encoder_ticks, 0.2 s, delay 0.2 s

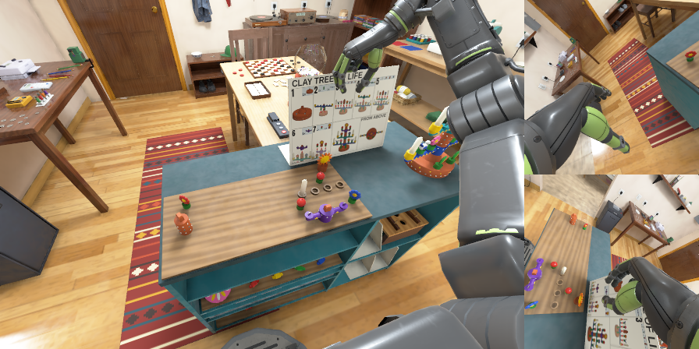R joints 102 47 -64 40 104 -105 -63, 544 -407 314, 0 0 -100, 40 92 0, 24, tips 15 27 124, 24 66 125, 6 66 125, -10 40 66, -21 39 59. L joints 114 93 -83 122 87 -84 29, 377 399 264, 1 0 -100, -100 0 -1, 96, tips 15 12 123, 21 -106 124, 4 -106 125, -13 -107 122, -28 -104 102. Torso joints 344. Base. Camera 99 -23 535, 67 -21 -71, -30 -95 0
3208,2586,1324,2504,3235,850,1330,24,15,27,124,24,66,125,6,66,125,-10,40,66,-21,39,59,3346,3110,1099,3440,3036,1094,2379,96,15,12,123,21,-106,124,4,-106,125,-13,-107,122,-28,-104,102,344,0,0,2048

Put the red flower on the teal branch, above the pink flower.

3138,2608,1350,2661,3262,905,1413,39,15,20,124,24,74,125,6,74,125,-10,40,66,-21,39,59,3346,3110,1099,3440,3036,1094,2379,96,15,12,123,21,-106,124,4,-106,125,-13,-107,122,-28,-104,102,344,0,0,2048
